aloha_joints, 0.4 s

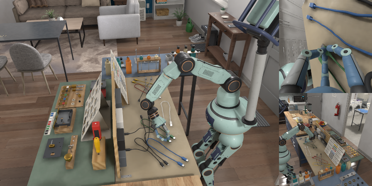R joints -6 49 90 42 68 32, 428 205 885, -42 60 -68, 39 -56 -73, 6, tips 0 -5 144, 12 5 146, -13 5 146. Torso joints 293. Base. Camera 706 1237 1965, -9 -82 -57, -99 12 -2
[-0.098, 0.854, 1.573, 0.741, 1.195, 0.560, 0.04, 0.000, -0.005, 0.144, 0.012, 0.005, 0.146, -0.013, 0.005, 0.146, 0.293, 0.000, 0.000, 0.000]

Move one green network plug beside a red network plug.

[-0.096, 0.778, 1.606, 0.734, 1.208, 0.572, 0.00, 0.000, 0.003, 0.139, -0.006, -0.003, 0.136, 0.004, -0.002, 0.136, 0.293, 0.000, 0.000, 0.000]
